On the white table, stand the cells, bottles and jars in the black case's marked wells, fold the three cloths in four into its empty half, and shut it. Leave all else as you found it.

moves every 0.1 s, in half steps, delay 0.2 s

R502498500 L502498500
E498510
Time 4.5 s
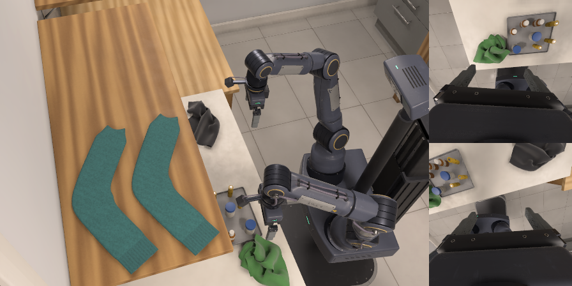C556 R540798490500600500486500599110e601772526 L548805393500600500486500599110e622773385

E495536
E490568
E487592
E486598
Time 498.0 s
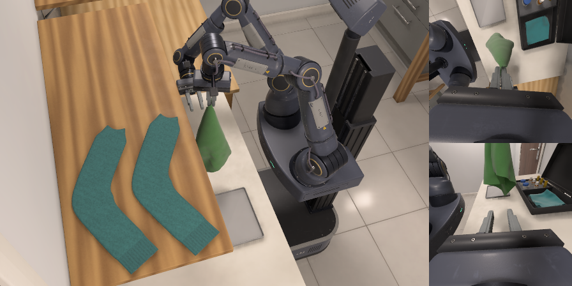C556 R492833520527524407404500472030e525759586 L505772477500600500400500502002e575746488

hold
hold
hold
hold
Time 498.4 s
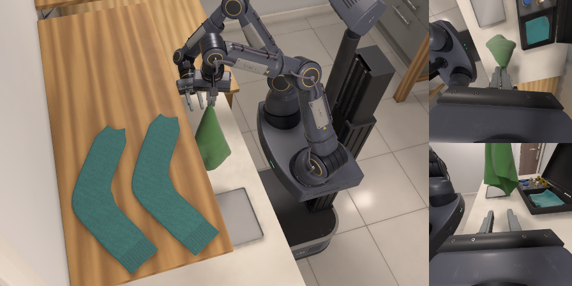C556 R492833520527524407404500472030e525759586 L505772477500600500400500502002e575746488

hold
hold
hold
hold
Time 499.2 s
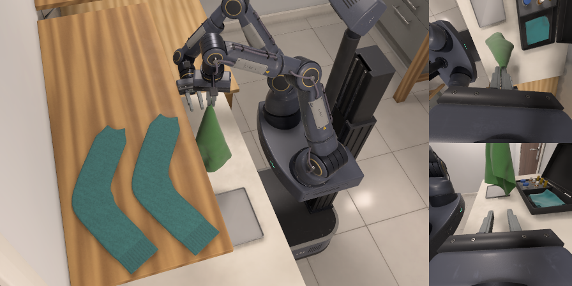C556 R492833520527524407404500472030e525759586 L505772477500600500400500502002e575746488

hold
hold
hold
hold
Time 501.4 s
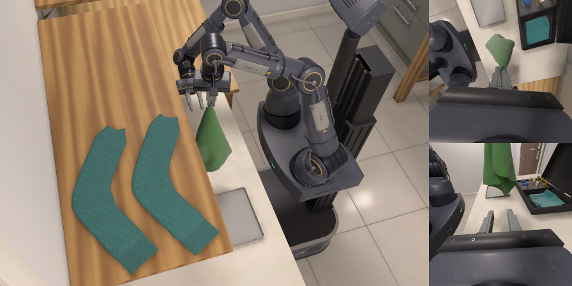C556 R492833520527524407404500472030e525759586 L505772477501600500400501502002e577743482

hold
hold
hold
L503498497502496501500
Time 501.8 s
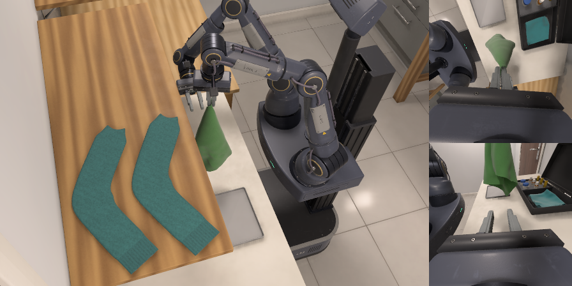C556 R492833520527524407404500472030e525759586 L505772476500600500400500502002e578742480

R503498497 L504498495502494501500
R504498495500502500500 L503500492500490500500
R504496493500504500500 L503500492499486502500
R504496493 L503500491499482502500
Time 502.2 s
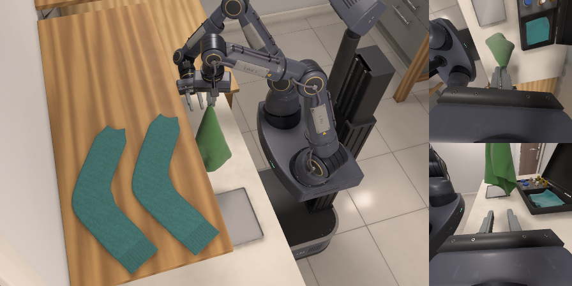C556 R492833520527524407404500473030e525758586 L505772476500600500400500498002e578742480

R507496492498504499500 L504498489500480500500
R507498492498504499500 L502500488500480500500
R504498493500504500500 L502500488500480500500
R504496493499504502500 L504500489500480500500
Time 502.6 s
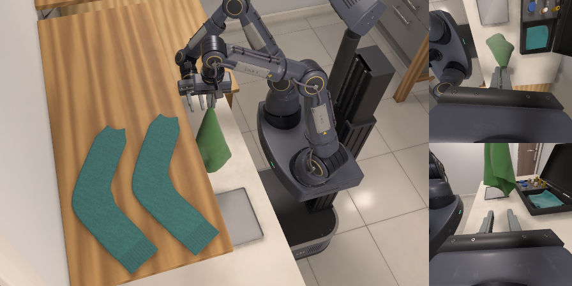C556 R493833518524523406403500475030e526758586 L505773474500600500401500484002e578742480

R507496492499504502500 L504500487500478500500
R504498493500504500500 L504500489500478500500
R504498493498504499503 L504500489500480500500
R505496491498504499500 L502500488500480500500
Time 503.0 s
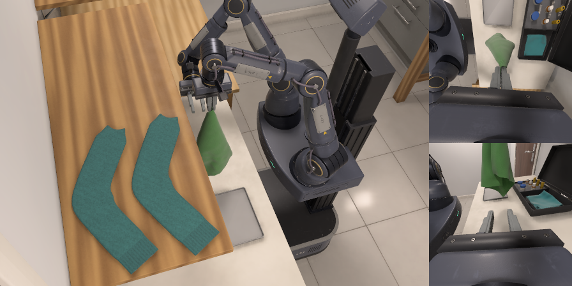C556 R493833517521523405402500478030e527757586 L505773472500600500405500468002e578742480

R507496492500504500500 L502500488500480500500
R507496492500504500500 L504500489500478500500
R504498493498504499500 L504500489500478500500
R504498493498504499500 L503500486500480500500
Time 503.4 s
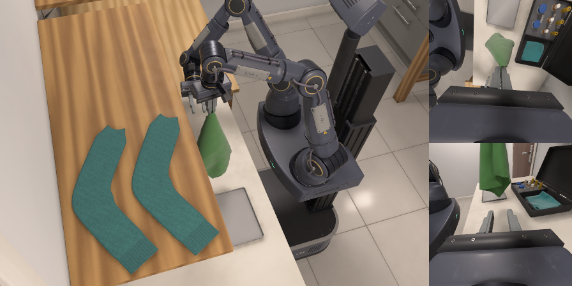C556 R494832516518522404402500481033e528756586 L505773469500600500411500454002e577743480

R504498493500504500500 L503500486500480500500
R505496491500504500500 L504500489500480500500
R508496490500504500500 L504500489499480502500
R508496490499504502500 L503500491499480502500
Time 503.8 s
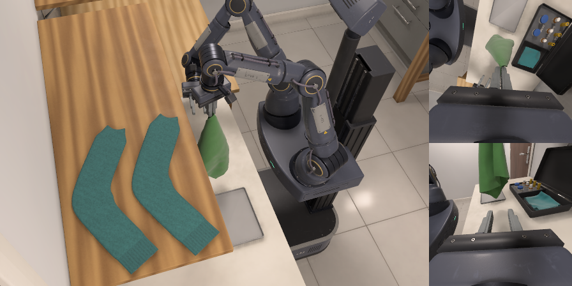C556 R495832514515521404401500484033e529756586 L505773467500600500419501441002e577743480

R508498488497506501500 L503500491500478500500
R510498484498508499500 L501502492500478500500
R510498482500508500500 L501502492500478500500
R512498483500506500500 L503500492500480500500
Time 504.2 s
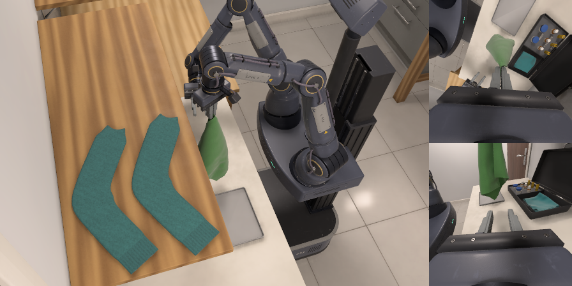C556 R496832512511520403401500489033e530755586 L505774465500600500430500429002e576743481

R512498483498508499500 L502500494500480500500
R510498482498508499500 L502502494500480500500
R510496482499508502500 L502502494500480500500
R510496482499508502500 L503500492500478500500
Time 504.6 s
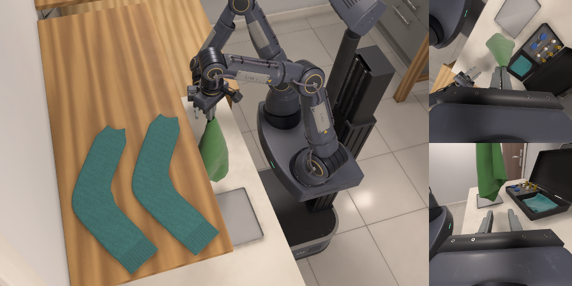C556 R498832508506519402400500494033e531754586 L504774464500600500441500419002e576744481

R512496483498508499500 L503500492500478500500
R512498483498506499500 L502500494500480500500
R512498483500506500500 L502502494500480500500
R510498482499508502500 L503502492500480500500
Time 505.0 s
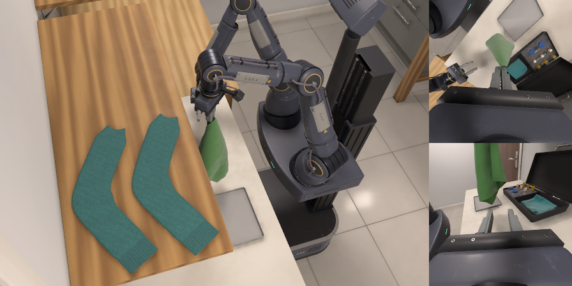C556 R500831504500518402400500500033e532753585 L504775463500600500455500411002e575744482

R510496482497508501500 L503502492500480500500
R513496479498508499500 L502504494499482502500
R515496475500508500500 L501510496499484502500
R518496470500508500500 L503516497
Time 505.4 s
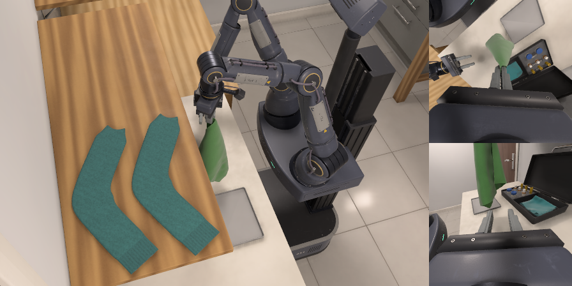C556 R502831500494517402400500506033e532752585 L504776462500600500468500405002e575744482

R522496465498510499500 L503524497
R520496465497510501500 L503524499
R518496472499506502500 L502520501
R513498479500504500500 L503514499
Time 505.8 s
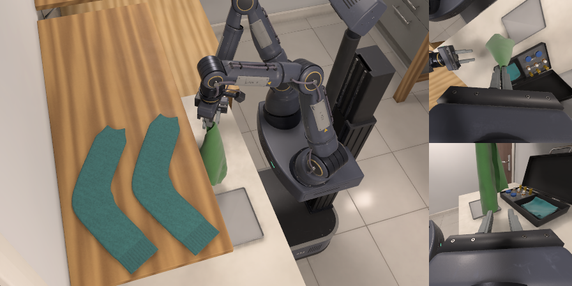C556 R505830494488516402401500512033e532752583 L504780462500600500472500404002e576744484

R511498485500504500500 L503510499
R508498490
hold
hold
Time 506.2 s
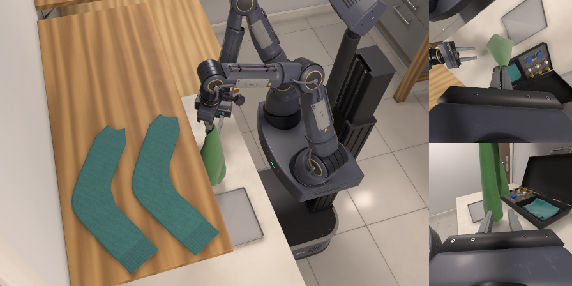C556 R507830490485516402401500515033e531752582 L504783462500600500472500404002e576745485

hold
hold
hold
hold
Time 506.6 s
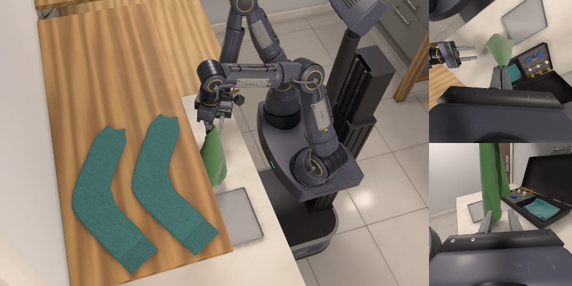C556 R507830490485516402401500515033e531752582 L504783462500600500472500404002e576744485

hold
hold
hold
hold
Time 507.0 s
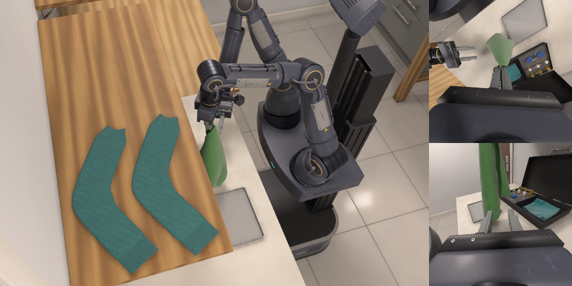C556 R507830490485516402401500515033e531752582 L504783462500600500472500404002e576744485

hold
hold
hold
hold
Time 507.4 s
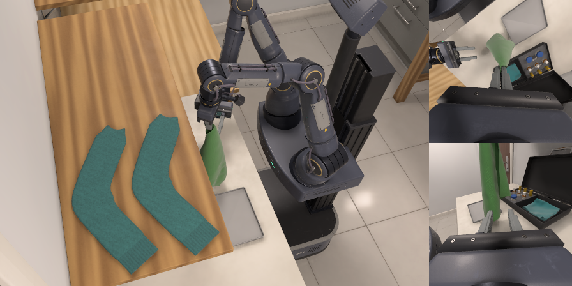C556 R507830490485516402401500515033e531752582 L504783462500600500472500404002e576744485

hold
hold
hold
hold
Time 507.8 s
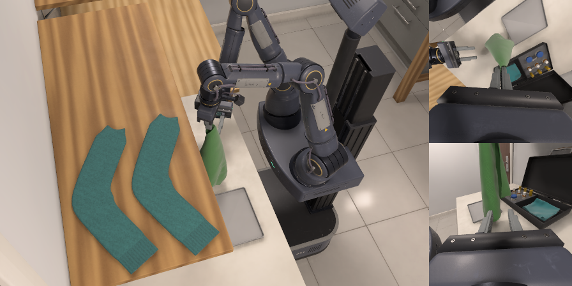C556 R507830490485516402401500515033e531752582 L504783462500600500472500404002e576744485

hold
hold
hold
hold
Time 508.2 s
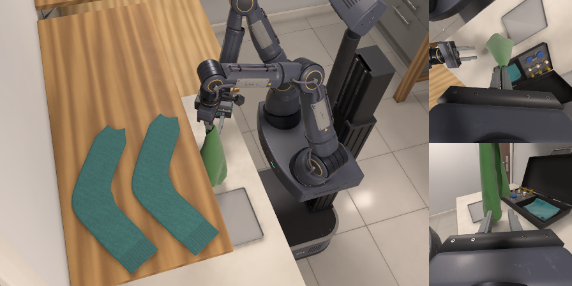C556 R507830490485516402401500515033e531752582 L504783462500600500472500404002e576744485

hold
hold
R497498497500500500503
R494496494500500500504
R491496489
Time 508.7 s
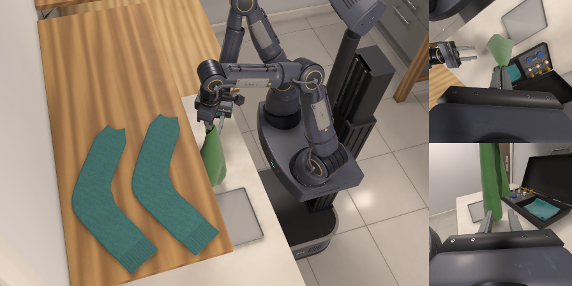C556 R507830490485516402401500515033e531752582 L504783462500600500472500404002e576744485

R488496485500500500507
R482496484
R481494481
R479494480
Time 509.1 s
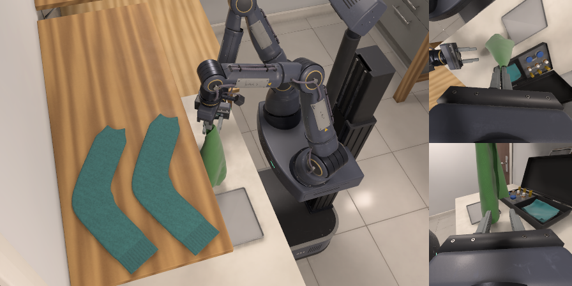C556 R504830488485516402401500515040e529753581 L504783462500600500472500404002e576744485

R482494479499500502504
R484496478
R487498475
R490500473
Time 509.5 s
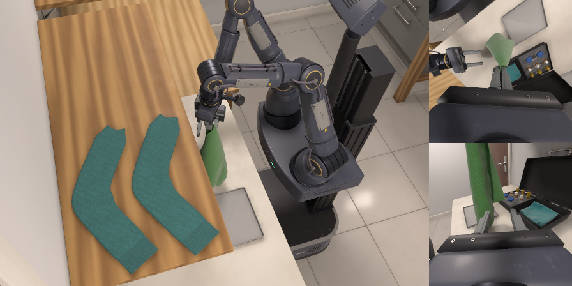C556 R500829483485516402401500515044e527754579 L504783462500600500472500404002e576744485

R496502473
R499500470
R499502470
R499502470
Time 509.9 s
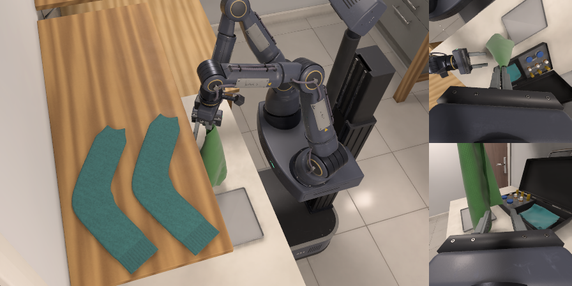C556 R498829478485516402401500515044e523756576 L504783462500600500472500404002e576744485

R502502475
R505502479e497496472
R506500483e502488463
R504498487e504490470
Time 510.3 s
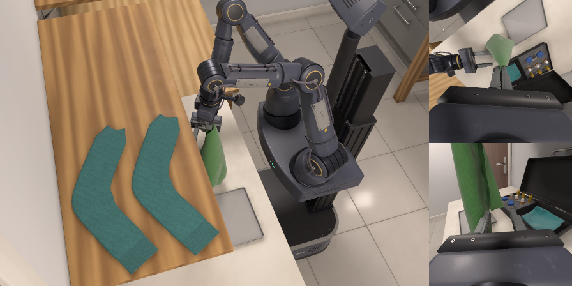C556 R497830472485516402401500515044e521757571 L504783462500600500472500404002e576745485

R505500491e501494479
R504500495
hold
hold
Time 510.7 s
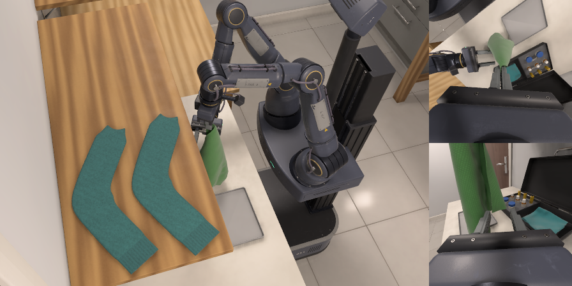C556 R498830469485516402401500515044e521755566 L504783462500600500472500404002e576744485

hold
hold
hold
hold
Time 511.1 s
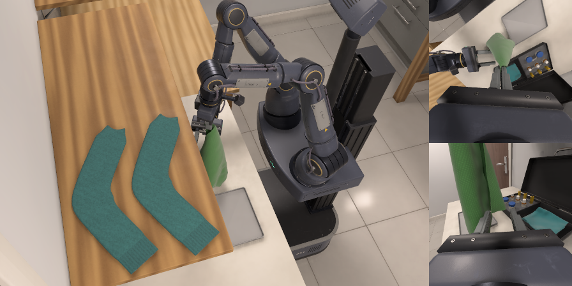C556 R498830469485516402401500515044e521755566 L504783462500600500472500404002e576744485

hold
hold
hold
hold
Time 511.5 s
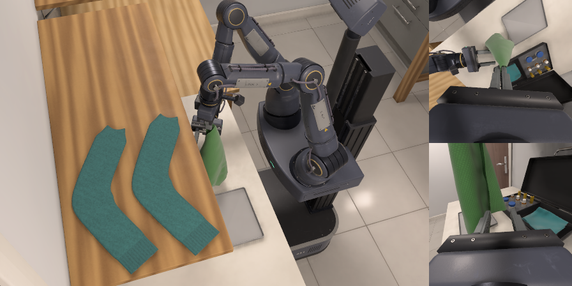C556 R498830469485516402401500515044e521755566 L504783462500600500472500404002e576744485

hold
hold
hold
hold
hold
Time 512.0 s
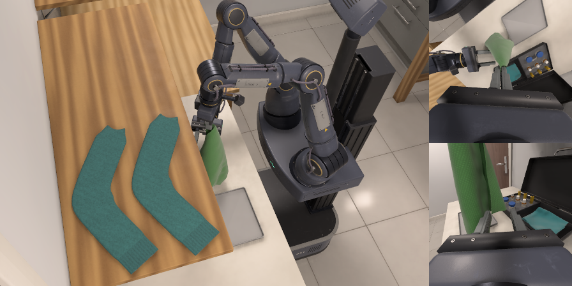C556 R498830469485516402401500515044e521755566 L504783462500600500472500404002e576744485

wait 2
R504498499
R507498498e504496489
R509498499e505494485
R507500498e504496489
hold
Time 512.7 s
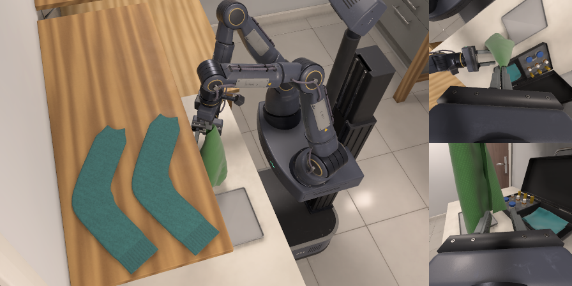C556 R499830469485516402401500515044e522754565 L504783462500600500472500404002e576744485

R503498499
R503498499
hold
R501500496
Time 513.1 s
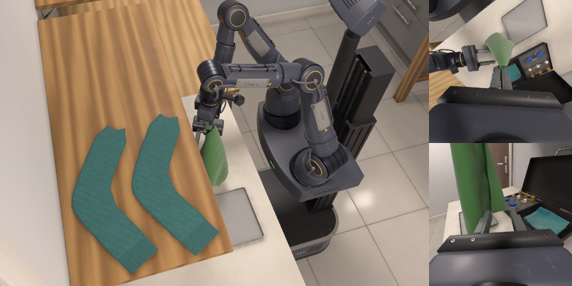C556 R499830469485516402401500515044e522754564 L504783462500600500472500404002e576745485

R501500492
R501500490e498498487
R501500490e499498483
R501500492e498498487
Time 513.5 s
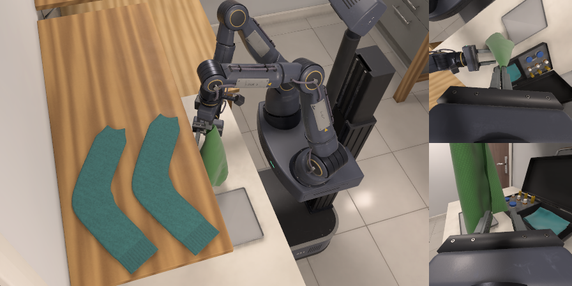C556 R499830468485516402401500515044e522754563 L504783462500600500472500404002e576745485

R501500492e498500489
R501500490e498500487
R502500488e498502487
R500500487e498502487
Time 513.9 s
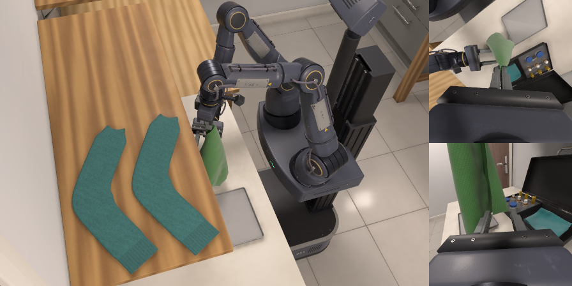C556 R499831466485516402401500515044e522754560 L504783462500600500472500404002e576744485

R499500489e498502487
R501500490e498500489
R501500492e498502489
R501500492
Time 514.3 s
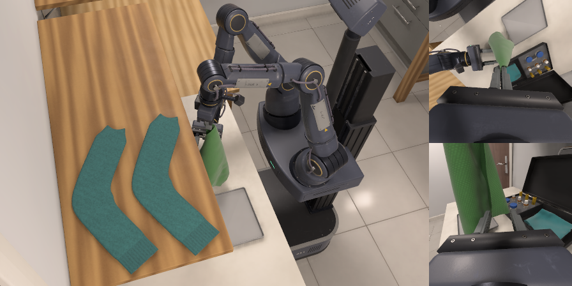C556 R498831464485516402401500515044e521754557 L504783462500600500472500404002e576745485

R501500492
hold
hold
hold
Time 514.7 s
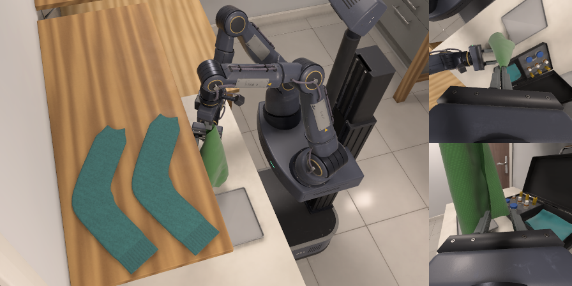C556 R498831462485516402401500515044e521754556 L504783461500600500472500404002e576745485

hold
hold
hold
hold
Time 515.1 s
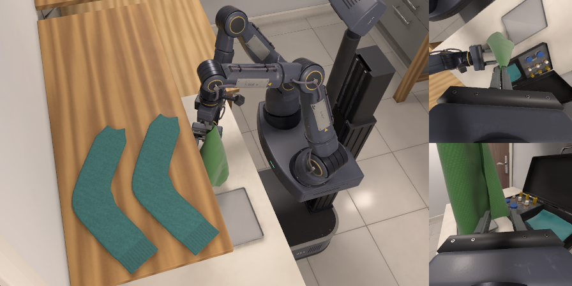C556 R498831462485516402401500515044e521754556 L504783462500600500472500404002e576745485

hold
hold
hold
hold
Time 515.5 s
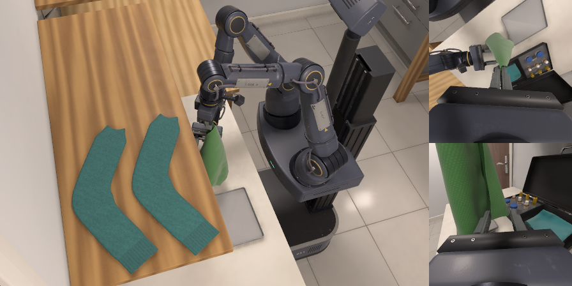C556 R498831462485516402401500515044e521754556 L504783461500600500472500404002e576745485

hold
hold
hold
hold
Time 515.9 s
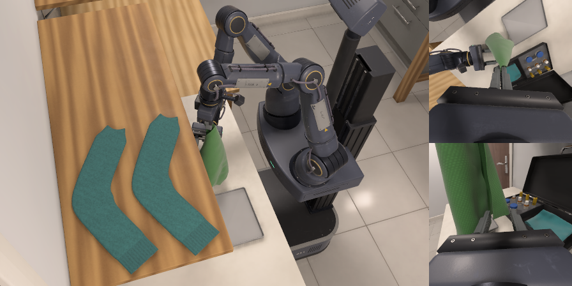C556 R498831462485516402401500515044e521754556 L504783462500600500472500404002e576745485

hold
hold
hold
hold
